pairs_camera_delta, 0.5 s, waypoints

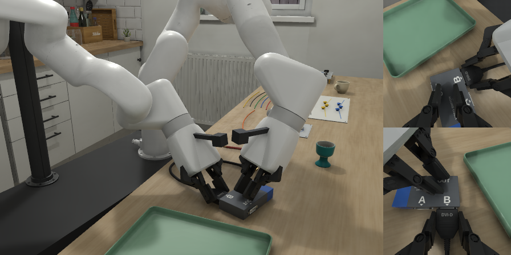R 50 138 780, 49 85 -17, -67 25 -70, 38. L 123 125 741, -49 87 2, -50 -30 82, 22. Camera 427, 0 -94 -34

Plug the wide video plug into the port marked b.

R: position x=-1 y=-1 z=+3 rotation rx=+0.3 ry=-0.1 rz=+0.1 grip=+22 | L: position x=-3 y=+12 z=+10 rotation rx=+1.0 ry=-0.3 rz=+0.3 grip=-1
